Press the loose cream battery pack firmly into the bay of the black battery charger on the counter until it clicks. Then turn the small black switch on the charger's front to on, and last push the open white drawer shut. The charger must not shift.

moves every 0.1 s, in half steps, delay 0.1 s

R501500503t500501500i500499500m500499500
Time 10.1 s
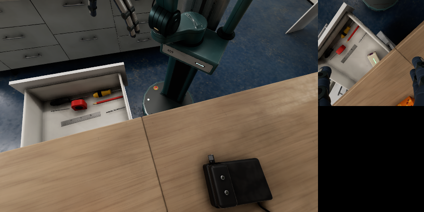C565 R479559342500600500588500452106t500437622i510562623m490562623e512528382

R497514496503510499500t500505500i500495500m500495500
R491536487509524495500
R486558478513538491500t500504500i500496500m500496500
R482570473516548490500t500504500i500496500m500496500
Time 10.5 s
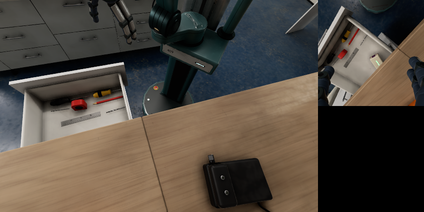C565 R478565340503600504582500442102t500441623i510558624m490558624e511528380

R482574473517554488500
R481572475516556485500t500504501i500497501m500497501
R483568476512554484500t500516503i500488502m500488502
R482566478510554483500t500504501i500497501m500497501
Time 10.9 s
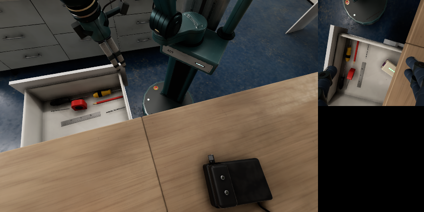C565 R474581334517598513552502415094t500445623i510554624m490554624e504531370

R483564481509556482500t500513501i500489501m500489501
R483562481508556479500t500498499i500501499m500501499
R483562481506556478500t500492498i500506498m500506498
R485562481503554479500
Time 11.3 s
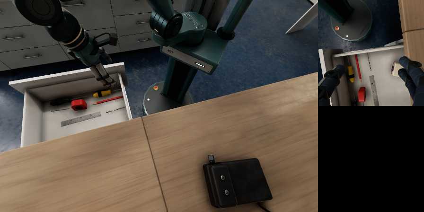C565 R470595329536593509514504401077t500454624i510546625m490546625e494536363

R485560481501554480500
R484560483499556479500
R484560483494556480500
R485560484493556481500
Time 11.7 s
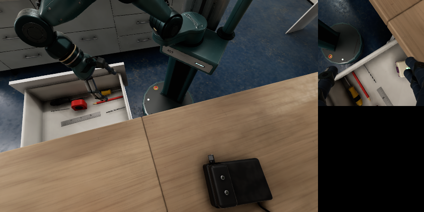C565 R467608324551586491473506404093t500446623i510553623m490553623e484543361

R487560485492554480500
R485562484489554481500
R486562482488556483500
R489562481486556482500
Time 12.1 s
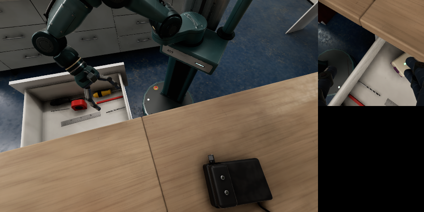C565 R463624319553575460434507426094t500445623i510554623m490554623e476550364

R489562481485556486500
R488562479484556488500
R489564477481556489500
R490566475480556490500
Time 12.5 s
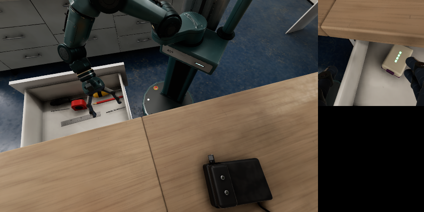C565 R460636314541564435412509454094t500445623i510554623m490554623e472554365

R490568471479556492500
R490570466478556494500
R488574461484550497500
R487576454487538498500
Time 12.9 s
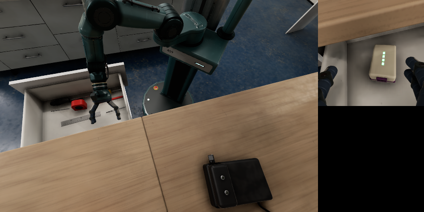C565 R457651307513551415401511491094t500445623i510554623m490554623e467565363

R488568452491524500500
R491554458495512502500
R496532471
R500510487
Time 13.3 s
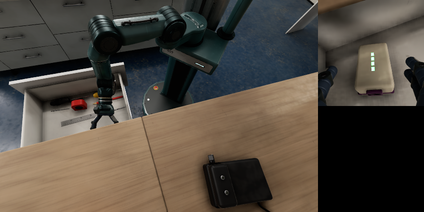C565 R454665297500547412401511505094t500445623i510554623m490554623e467582355

hold
hold
R499498502
hold
R501502498t500505500i500495500m500495500
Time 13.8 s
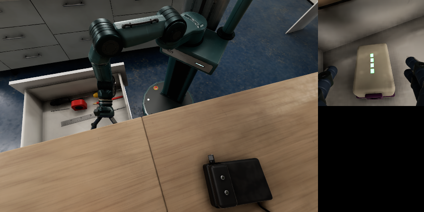C565 R454666297500547412401510506094t500445623i510554623m490554623e467583353

R503518488t500506501i500496501m500496501
R503534479t500518501i500487502m500487502
R503544475t500502500i500497500m500497500
R502548477t500513501i500488501m500488501
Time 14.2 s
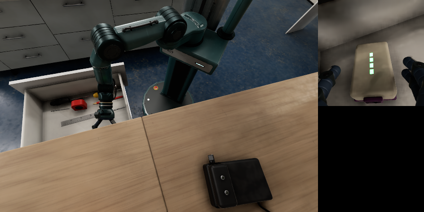C565 R454670294500547412401510505082t500452623i510549624m490549624e468588352

R502542486t500493499i500504499m500504499
R502530492t500505500i500495500m500495500
Rt500492498i500506499m500507499
Rt500495498m500505499
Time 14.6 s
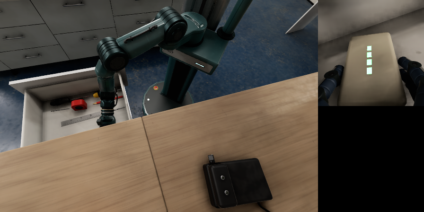C565 R454679290500547412401510505075t500455624i510544624m490544624e471598350

R502498501t500494499m500505499
Ri500503499
hold
hold
R501498503
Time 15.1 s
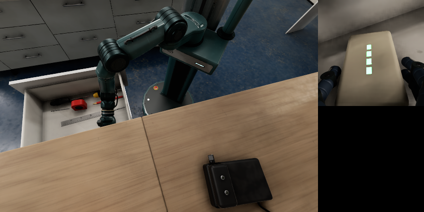C565 R454679290500547412401510505084t500450622i510548623m490549623e471598350

R501496503
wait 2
Rt500502500i500499500m500499500
Rt500506500i500495500m500495500
hold
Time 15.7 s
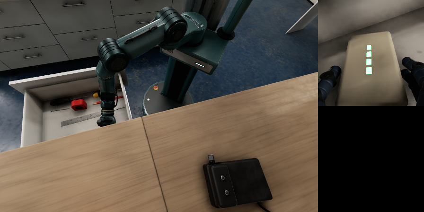C565 R454679290500547412401510505083t500451622i510548623m490548623e471598350

Ri500494500m500495500
Ri500494500m500495500
Rt500501500i500494500m500495500
Rt500502500i500494500m500499500
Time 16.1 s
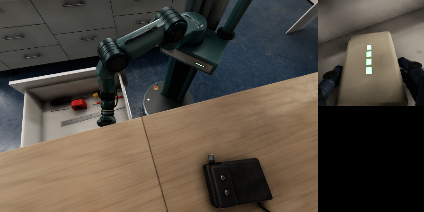C565 R454679290500547412401510506072t500456622i510542623m490543623e471598350

Rt500503500i500499500
Rt500504500m500501500
Rt500507500i500493500m500493500
Rt500520498i500481499m500482499
Rt500533493i500471495m500471496
Rt500535492i500470495m500470496
R502488510t500536491i500469494m500470495
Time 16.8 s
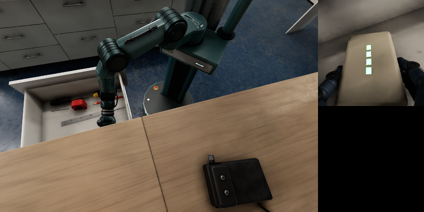C565 R454679290500547412401510506066t500459622i510539623m490541623e471598350

R499472524m500470495
R494452544
R492438563
R492426576
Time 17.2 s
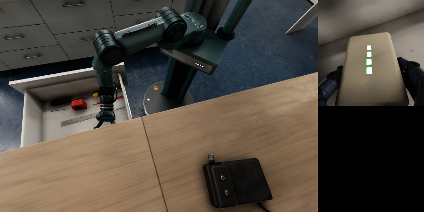C565 R454673296500547412401510506066t500460622i510539623m490541623e468592352

R493422583
R493420583
R495418580498498499500
R499412575498496499500
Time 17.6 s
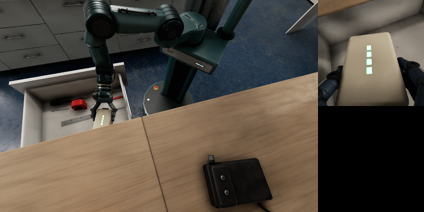C565 R452654316500547412401510506066t500460622i510539623m490541623e463571369

R503406568
R510400554500496500500
R518396536
R531394510498496499500
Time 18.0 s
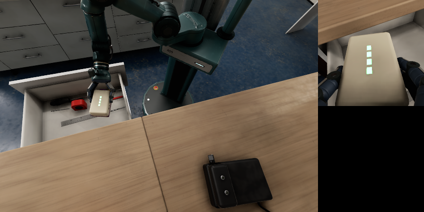C565 R454634327502547412401510504066t500460622i510539623m490541623e469552379

R540396486497496501500
R550404464e581430488
R556416449498496499500
R559426442498496499500
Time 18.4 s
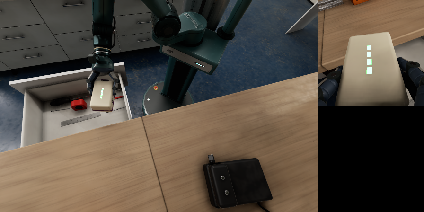C565 R462616322503547412401510502066t500460622i510539623m490541623e482539378

R564434436
R569442431498498499500
R570448429500496500500
R571454430
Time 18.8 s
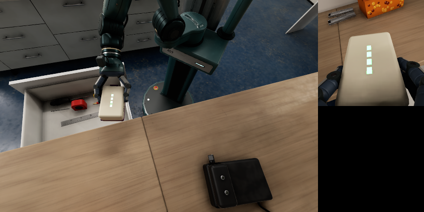C565 R477602305506547412401511499066t500460622i510539623m490541623e506530372

R573458431497498501500
R578462431
R580466432498498499500
R584470436498496499500
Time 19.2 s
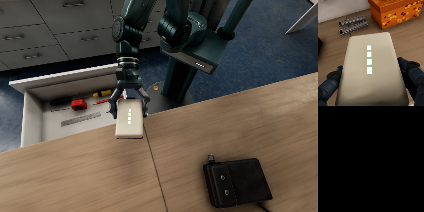C565 R492595291506547412401510498066t500460622i510539623m490541623e518528369

R585476439
R590480443
R592482447500498500500
R596486453
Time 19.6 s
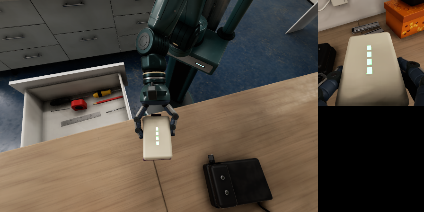C565 R511591277508547412401511497066t500460622i510539623m490541623e529527365

R598490458498498499500
R600496464
R602500469499496502500
R603504474
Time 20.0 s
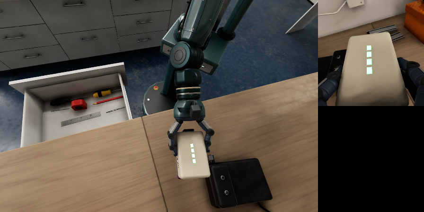C565 R533590267509547412401511495066t500460622i510539623m490541623e540527361

R603510479498498499500
R604514481
R605518484498498499500e579512469
R603524485e584518469
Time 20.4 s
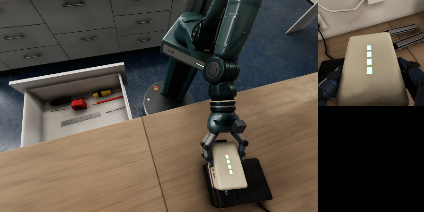C565 R559594261511547412401510494066t500460622i510539623m490541623e558529354

R604528483500498500500e580526472
R597530478e574534471
R588532474e568540470
R571526472e556544476
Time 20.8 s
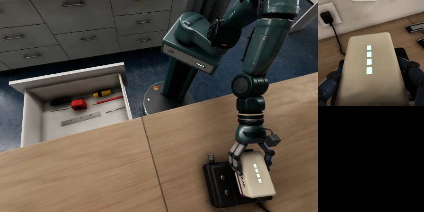C565 R578601256511547413401510493066t500460622i510539623m490541623e570533349

R552520474e545544486
R529510485e529534492
hold
R499494502
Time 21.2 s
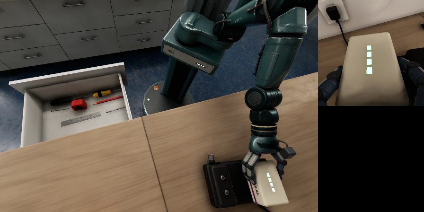C565 R588606251511547413401510493066t500460622i510539623m490541623e579542345

hold
hold
R496506505496498500500
R491522505493498501500
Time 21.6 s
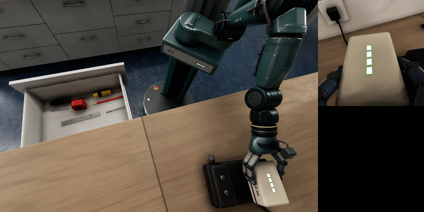C565 R587607251512546412401510492066t500460622i510539623m490541623e579542345

R491534505493498501500
R494536504
R496530505e503526488
R498520504e506526496
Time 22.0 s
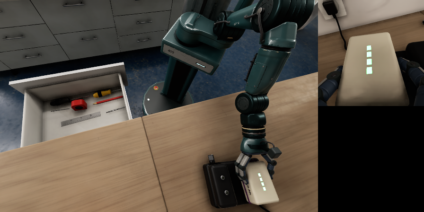C565 R586614251512544411401509491066t500460622i510539623m490541623e579546342

R498514504
R497512505
R498518504
R498524504
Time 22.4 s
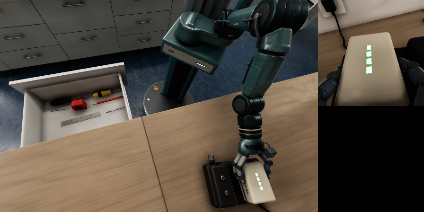C565 R586616251512542410401509491066t500460622i510539623m490541623e579550341

R496526503
R497526501
R497518501
R497508501
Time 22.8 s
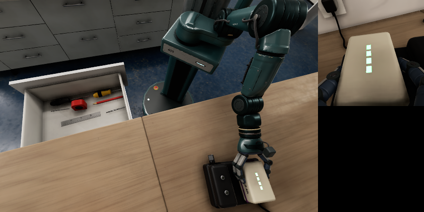C565 R586616251512542410401509491066t500459622i510539623m490541623e580550341

R497504501
hold
hold
R497498501500500500500
hold
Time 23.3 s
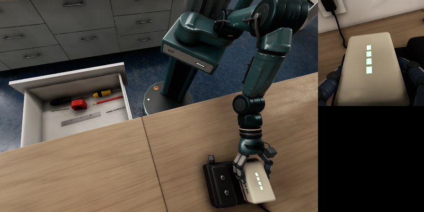C565 R586616251512543411401509491066t500460622i510539623m490541623e580549341

R497498501
hold
R496496503
hold
hold
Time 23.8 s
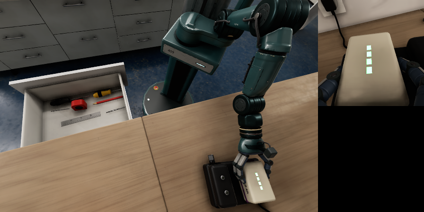C565 R586616251512543411401509491066t500460622i510539623m490541623e579549342

hold
R497498501t500532493i500472495m500473496
Rt500515499i500487499m500488500
Rt500499500i500501500m500501500
Rt500498500i500502500m500502500
Rt500498500i500503500m500503500
R499500502t500497500i500504500m500504500
Rt500492500i500507500m500507500
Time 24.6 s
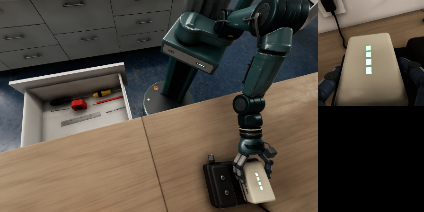C565 R586616251512543411401509491072t500456622i510542623m490543623e579549341

Rt500493500m500505500
Rt500496500
Ri500502500
hold
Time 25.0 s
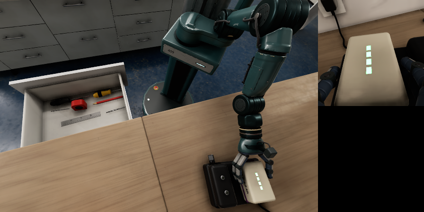C565 R586616251512543411401509491084t500450622i510548623m490549623e579549341

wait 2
R496486513
R494468530
R492456545
R494454550
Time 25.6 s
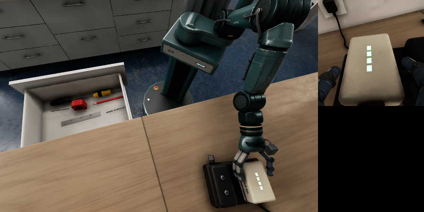C565 R586613254512543411401509491084t500450622i510548623m490549623e579546345

R493468537
hold
R499498502
hold
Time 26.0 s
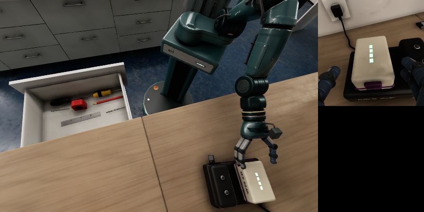C565 R585606261512543411401509491084t500450622i510548623m490549623e579541352

hold
hold
R495498502
hold
R496500500
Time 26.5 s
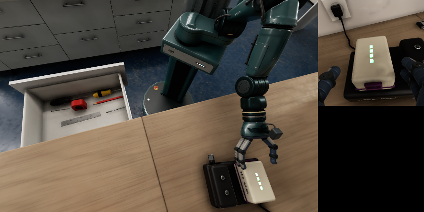C565 R585606261512543411401509491084t500450622i510548623m490549623e579541352

hold
hold
R487492509503496504500t500503501i500499500m500498500
R474488516503494508500t500512500i500490500m500490500
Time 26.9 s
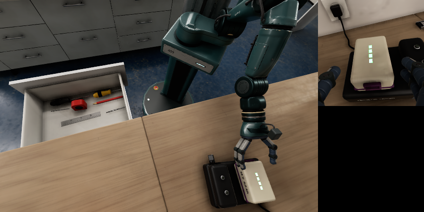C565 R584606261513544411401508490083t500450622i510548623m490548623e579540353

R467490522504490515500t500513500i500488500m500488500
R467496522503488521500i500488500m500488500
R468498520503486526500t500505500i500488500m500488500
R470496517504484529500t500503500i500488500m500488500
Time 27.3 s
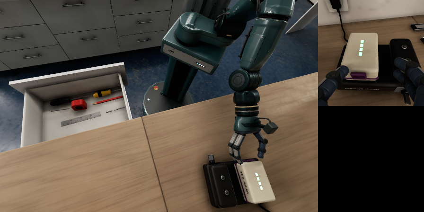C565 R578605265513547413402496483060t500462622i510537623m490537623e576538355

R471496510504484529500t500504500i500488500m500488500
R473498505502484528500t500506500i500488500m500488500
R473504500501484529500t500511500i500488500m500488500
R470512499500486529500t500512500i500495500m500495500
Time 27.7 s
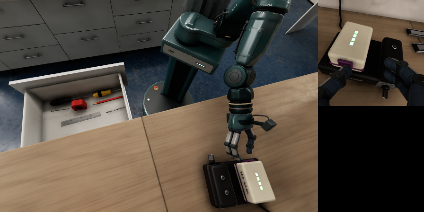C565 R572605267513553416409473470038t500469622i510521623m490521623e573536356

R466528501498486528500t500512500i500494500m500495500
R464544505498486528500t500504500i500498500m500498500
R464556514497490525500t500507498i500491498m500491498
R465562523497492521500t500503500i500499500m500498500
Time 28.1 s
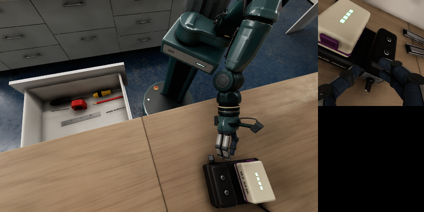C565 R566612268510554416418457462024t500478622i510517623m490517623e570538353

R470556530t500508498i500494498m500495498
R477546529t500517494i500488496m500488496
R487532514500500500500t500501500i500499500m500499500
R494520499t500496503i500505502m500505502
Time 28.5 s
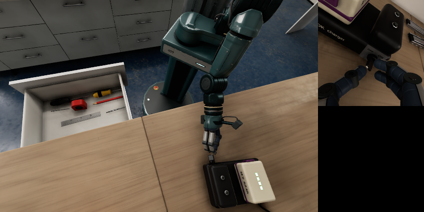C565 R560624273509553416422451461003t500490619i510508621m490508621e566544350

R497514488t500492504
R500512482
R502512483
R501510485
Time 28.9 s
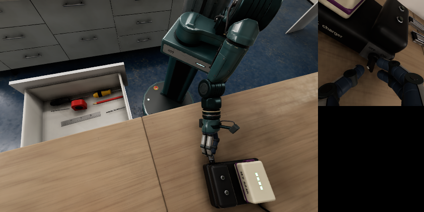C565 R560627270509553416422451461017t500484622i510515623m490515623e565547346

R500506491
hold
hold
hold
Rt500506500i500494500m500495500
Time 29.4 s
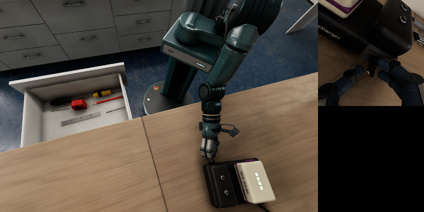C565 R560629268509553416422451461017t500483622i510515623m490516623e565549344

hold
Rt500506500i500499500m500494500
Rt500506500i500500499m500494500
Rt500502500m500494500
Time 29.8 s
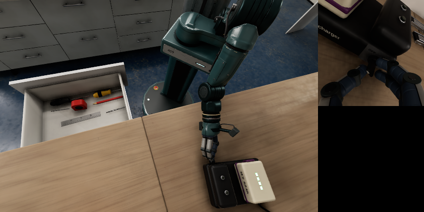C565 R560628268509553416422451461009t500489623i510514624m490511623e565549344

Ri500497499m500499499
Rt500507496i500491497m500494497
Rt500514493i500487496m500489495
Rt500518490i500484494m500486493
Rm500487494
R499498502502510483500
